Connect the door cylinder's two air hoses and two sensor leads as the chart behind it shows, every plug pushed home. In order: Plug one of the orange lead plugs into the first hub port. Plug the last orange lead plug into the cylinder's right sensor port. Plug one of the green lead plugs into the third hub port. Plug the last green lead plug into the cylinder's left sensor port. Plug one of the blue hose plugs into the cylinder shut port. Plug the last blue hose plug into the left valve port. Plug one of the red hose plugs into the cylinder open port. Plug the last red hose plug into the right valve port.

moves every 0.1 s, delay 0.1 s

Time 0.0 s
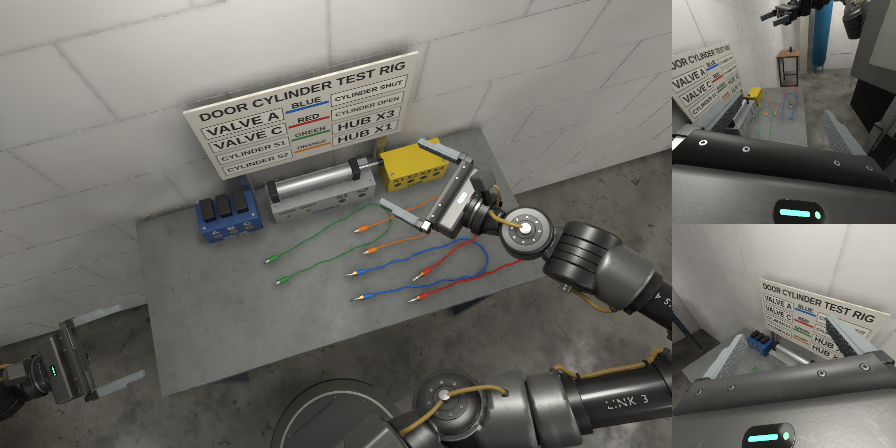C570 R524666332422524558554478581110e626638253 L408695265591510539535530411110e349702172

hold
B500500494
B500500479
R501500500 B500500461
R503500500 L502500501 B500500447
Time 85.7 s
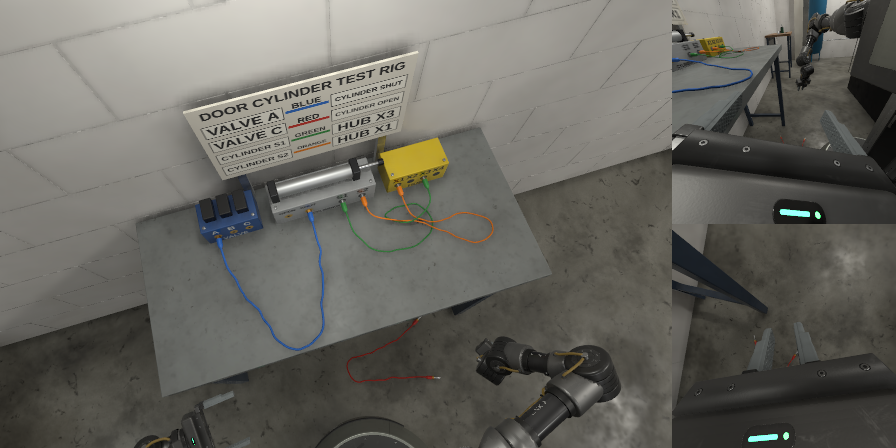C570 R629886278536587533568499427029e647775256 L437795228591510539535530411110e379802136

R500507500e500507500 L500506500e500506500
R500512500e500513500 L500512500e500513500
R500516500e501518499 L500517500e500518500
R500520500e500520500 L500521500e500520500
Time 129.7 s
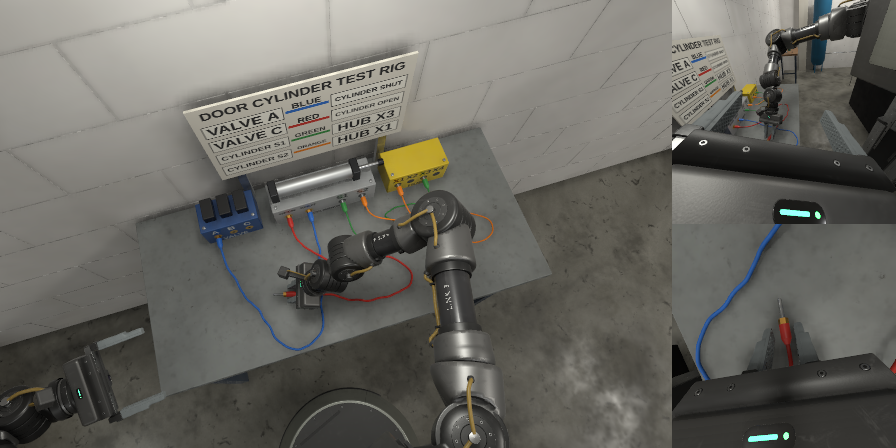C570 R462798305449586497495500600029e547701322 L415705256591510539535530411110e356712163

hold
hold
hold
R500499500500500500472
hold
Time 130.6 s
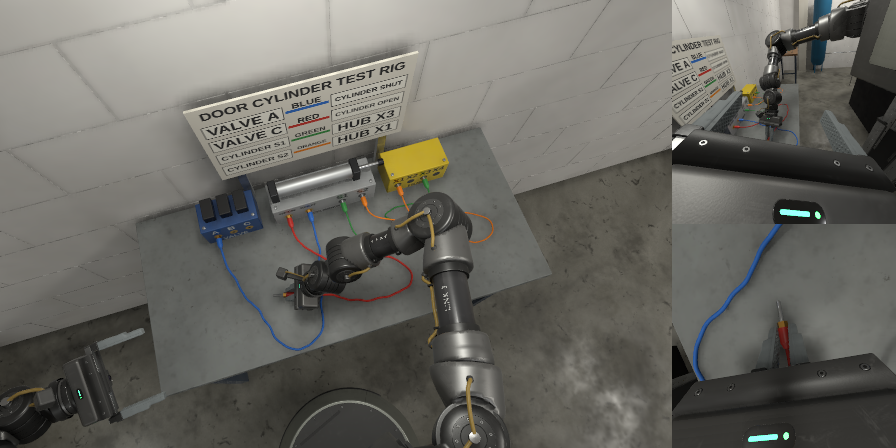C570 R462798305449586497495500600014e547702322 L415705256591510539535530411110e356712163

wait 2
R499489503
R496478505500502500500
R494470508500509500500e497480503
R493469509500516500500e495479503
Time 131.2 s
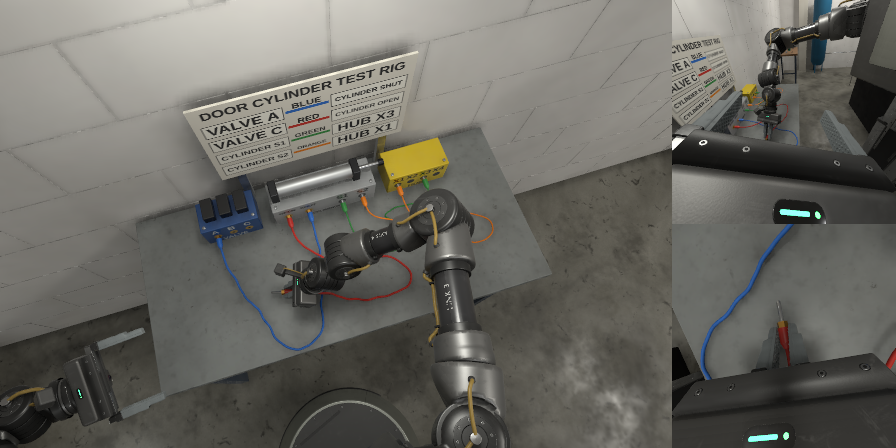C570 R461791307448586500500500600014e547697323 L415705256591510539535530411110e356712163

R492471511500519500500
R490474512500520500500
R489479513500520500500
R488482515500520500500
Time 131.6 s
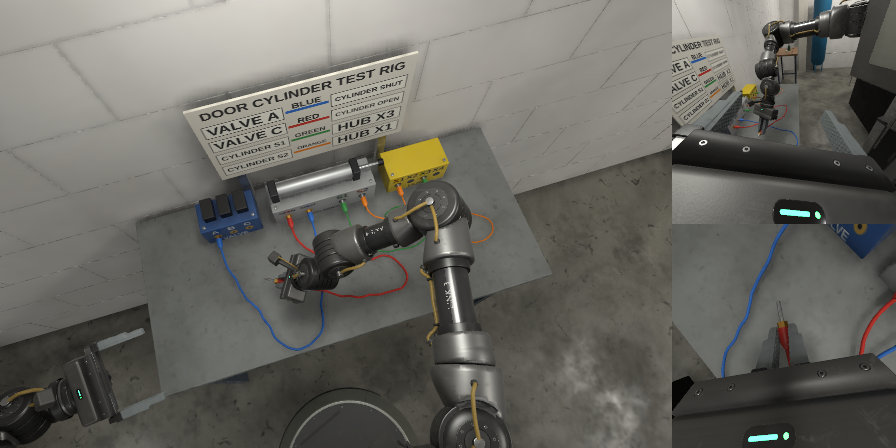C570 R457780312450585514528501596014e543690323 L415705256591510539535530411110e356712163

R487486516500520499500
R486490516500519499500
R485493517500520500500
R485496518501520500500
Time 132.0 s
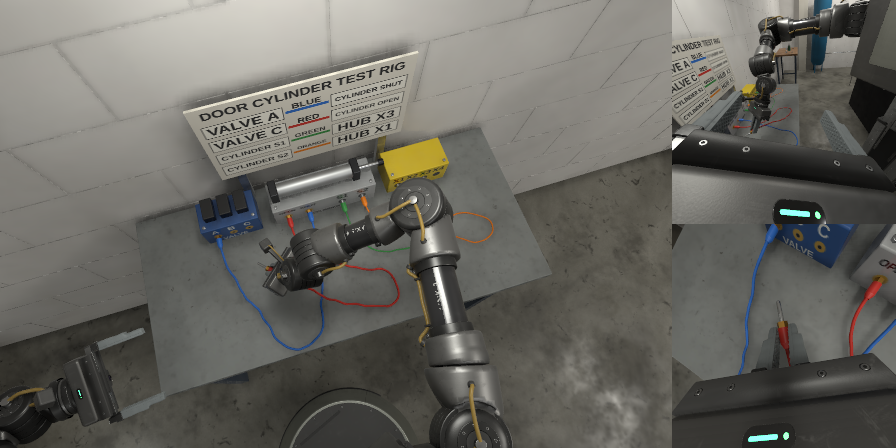C570 R451776319456586527554501584014e533687322 L415705256591510539535530411110e356712163

R485499518501520500500
R485502517500520499500e465498493
R485504518500520499500 L500500500
R486506518500520500500
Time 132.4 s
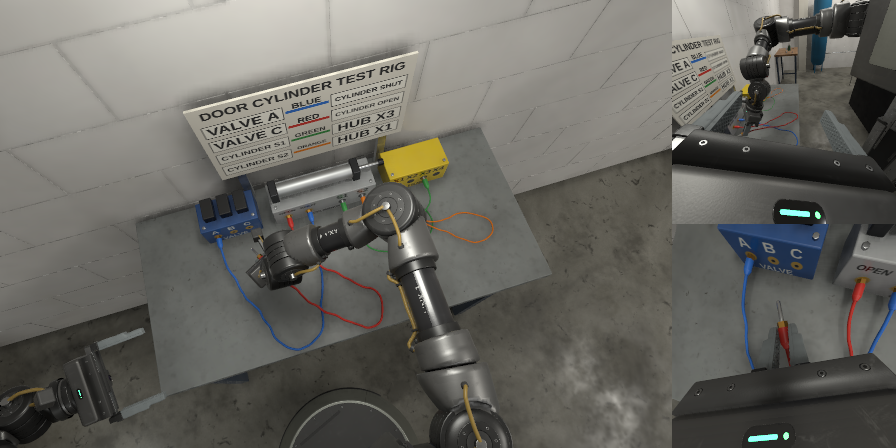C570 R445776326466586538575500566014e519687319 L415705256591510539535530411110e356712163

R487510518500520500500
R488514518501520500500
R489520518501520500500
R491524517501518500500
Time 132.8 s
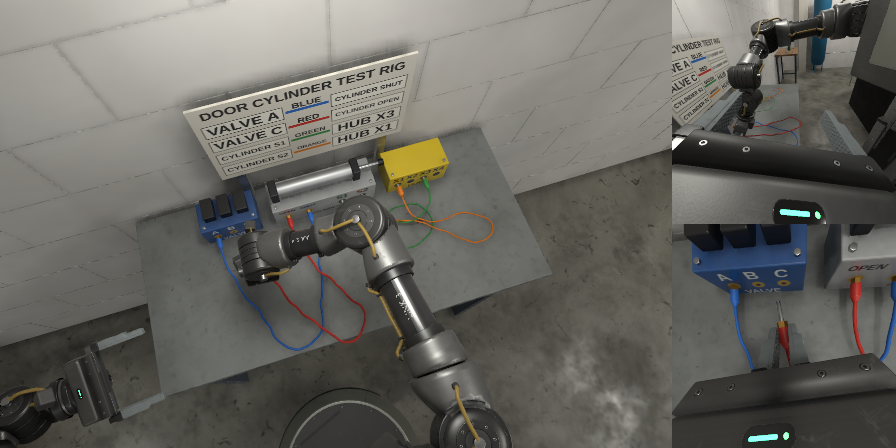C570 R439782334478586547591500542014e507693314 L415705256591510539535530411110e356712163

R494525514500513500500
R496521510500506500500
R498512506
R499504502500500500500
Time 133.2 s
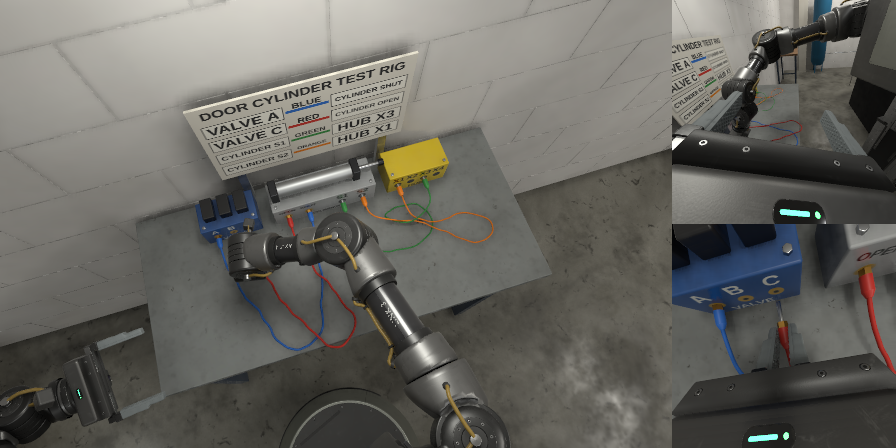C570 R437790338484586549595500531014e501699310 L415705256591510539535530411110e356712163

hold
hold
hold
R500500504
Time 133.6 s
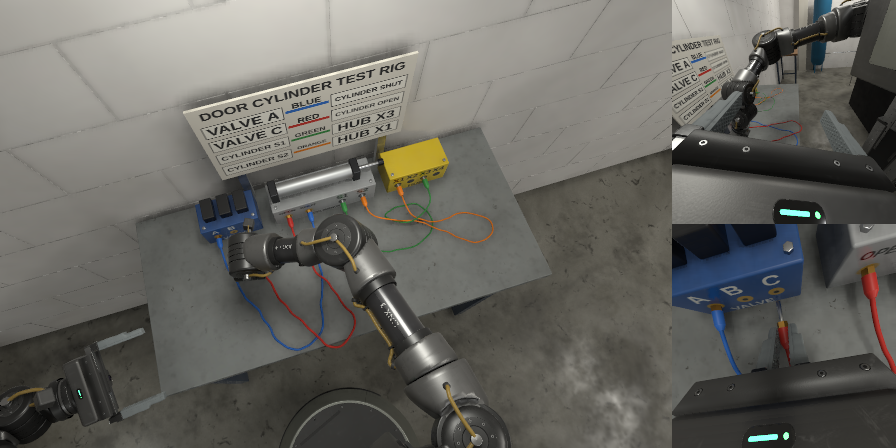C570 R437790338484586549595500531014e501699310 L415705256591510539535530411110e356712163

R499500508
R498500511
R496500511
R496500512501501500500
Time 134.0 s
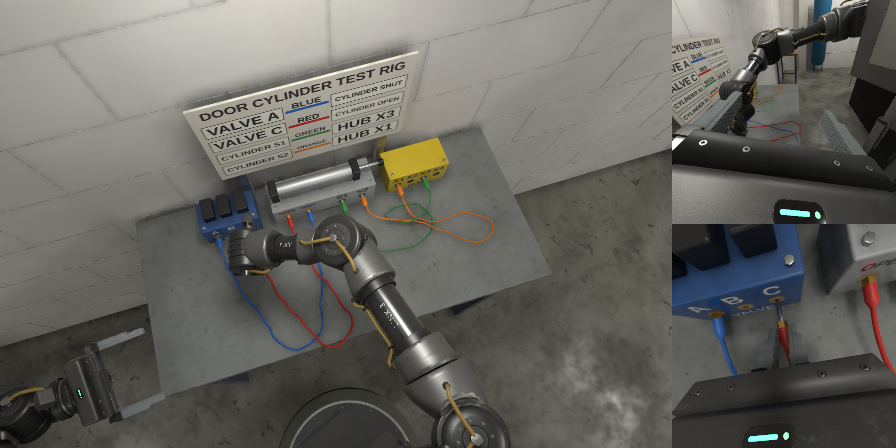C570 R436790341484586548595500531014e500699310 L415705256591510539535530411110e356712163

R495500516
R495502518
R496501516
R496501514500500501500
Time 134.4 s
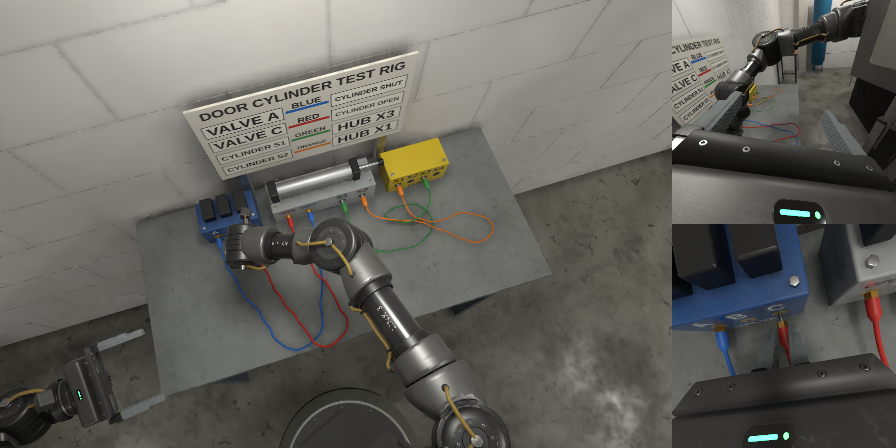C570 R435790346485586549595499530014e498700309 L415705255591510539535530411110e356712163

R496501515
R496501516
R496501515
hold
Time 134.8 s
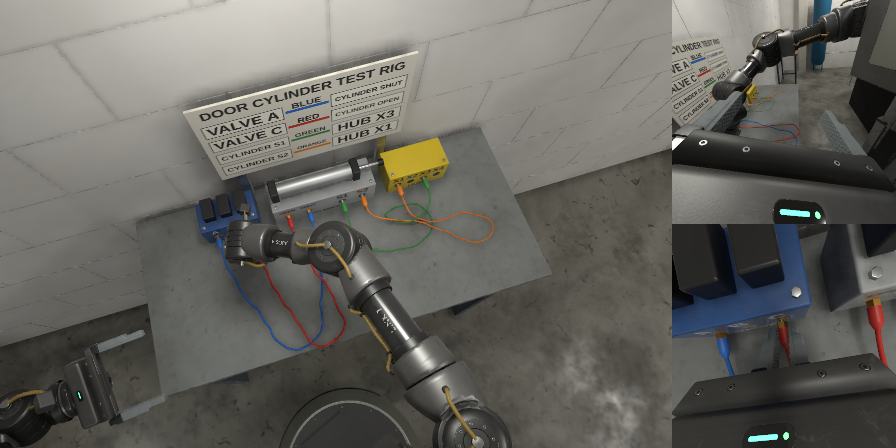C570 R434790348485586548595500530014e498700308 L415705255591510539535530411110e356712163

hold
R499500504
R501500499
R501500497
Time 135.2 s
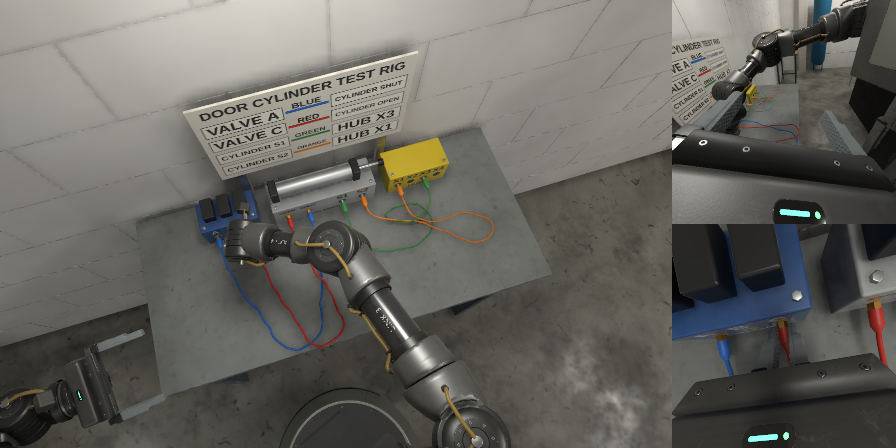C570 R434790348485586549595500530014e498700308 L415705256591510539535530411110e356712163

hold
hold
R501500499500500500515
R500500499
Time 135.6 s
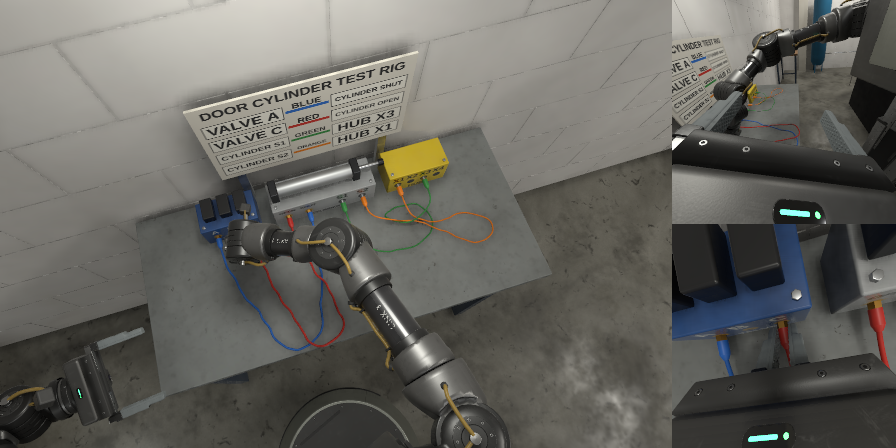C570 R434790348484585549595500530018e499700309 L415705256591510539535530411110e356712163

hold
R500500500
hold
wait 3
R501491496
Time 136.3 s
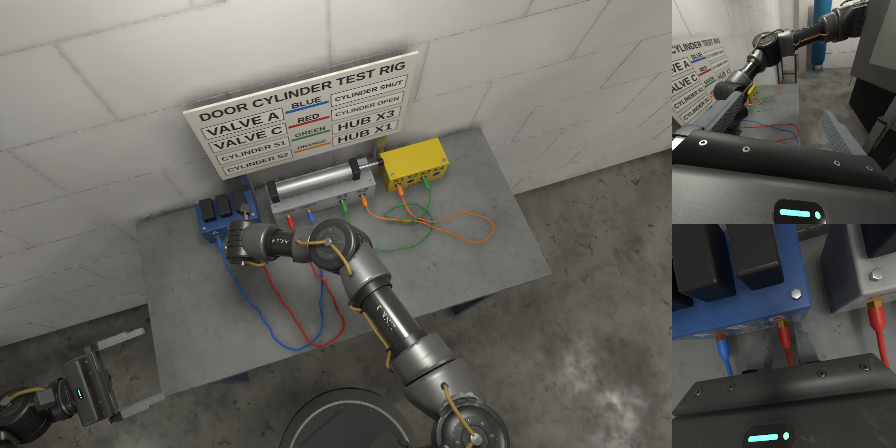C570 R434790348484585549595500530029e499700309 L415705256591510539535530411110e356712163

R502481492
R504470486e505475507
R506464480e506472507
R509461473
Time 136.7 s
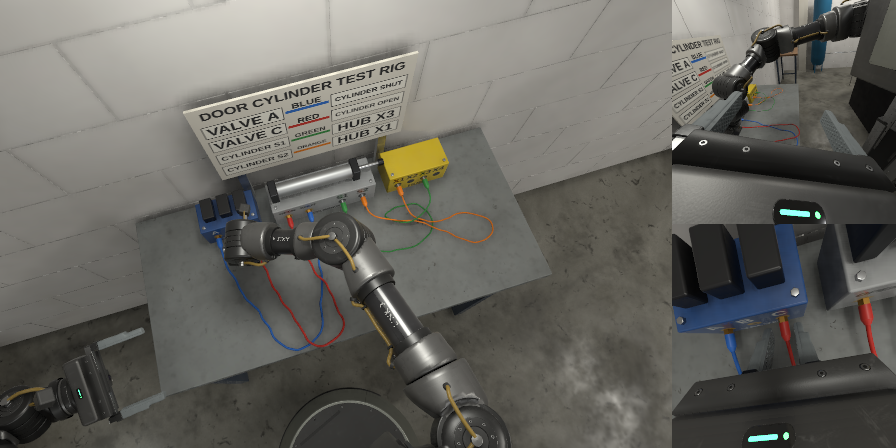C570 R435782344484585550595501530029e501692311 L415705256591510539535530411110e356712163

R510462468
R511464465e502472502
R511466463e495461497
R511470465e490455492
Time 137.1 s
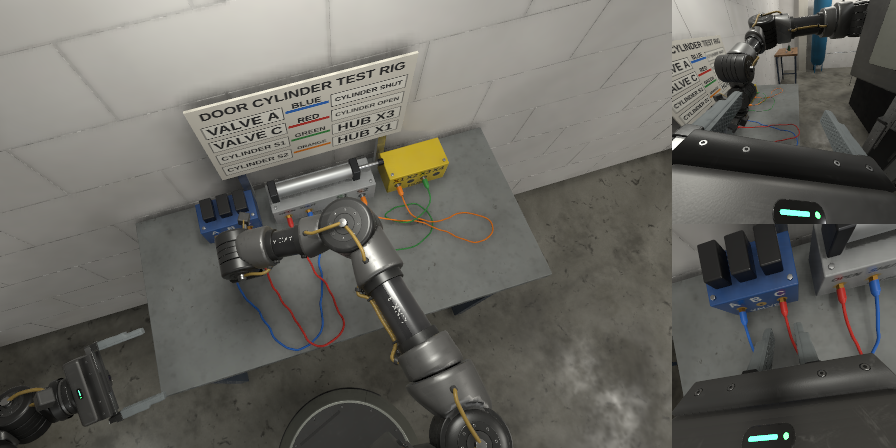C570 R439766331483585550595501530029e503680313 L415705256591510539535530411110e356712163

R510472467e489455489
R509480474e491464489
R506485482e491471489
R504493491e494484493
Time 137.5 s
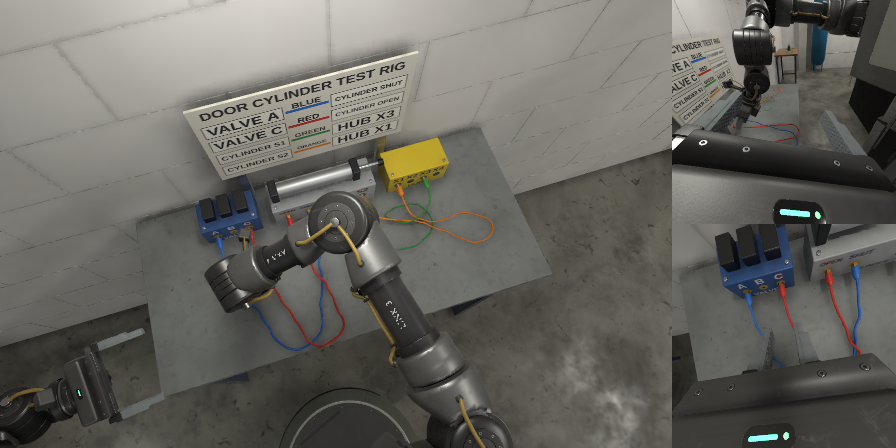C570 R443756319483585550595501530029e499664308 L415705256591510539535530411110e356712163

R502498497499500499500
hold
hold
hold
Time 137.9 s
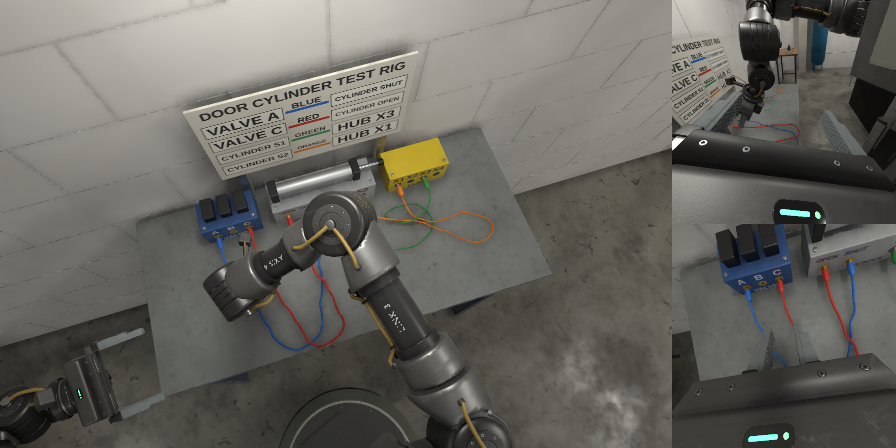C570 R444755317484586549595500530029e499663308 L415705256591510539535530411110e356712163

hold
hold
R500500500
hold
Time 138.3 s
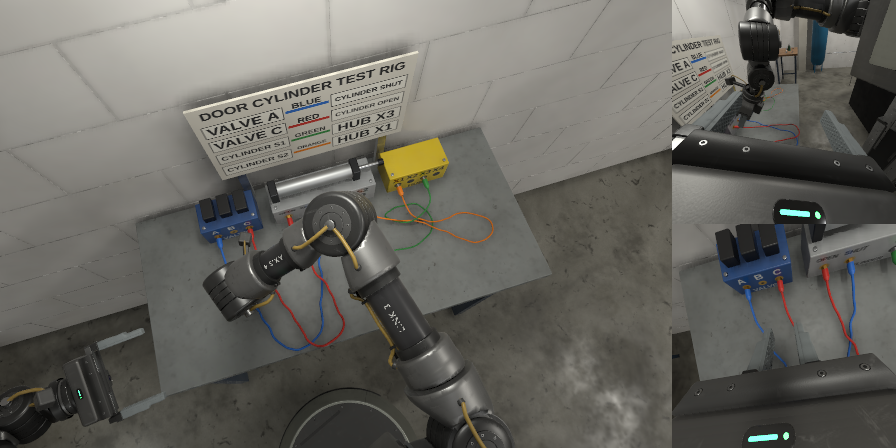C570 R444755317484586549595500530029e499663308 L415705256591510539535530411110e356712163

hold
hold
hold
